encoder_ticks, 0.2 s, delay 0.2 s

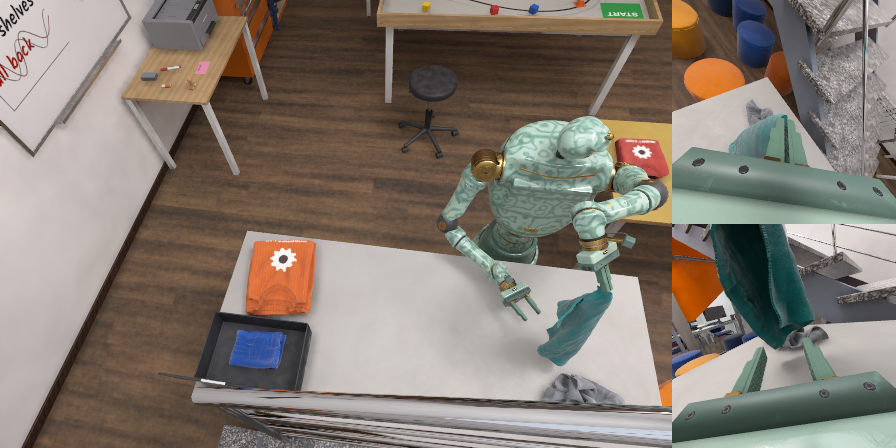R joints 24 24 -57 94 -86 -23 -55, 515 -3 110, 81 58 8, 59 -81 0, 50. L joints 140 -3 -104 54 125 -122 137, 595 65 579, 64 42 -65, 67 -72 20, 2. Torso joints 343. Base. Camera 1206 -483 1766, -50 -18 -85, -19 98 -9
2322,2317,1398,3122,1068,1785,1426,50,3636,2017,865,2668,3474,662,3609,2,343,0,0,2048

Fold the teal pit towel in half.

2276,2178,1441,3132,1387,1651,1045,50,3639,2019,856,2666,3466,682,3664,0,343,0,0,2048
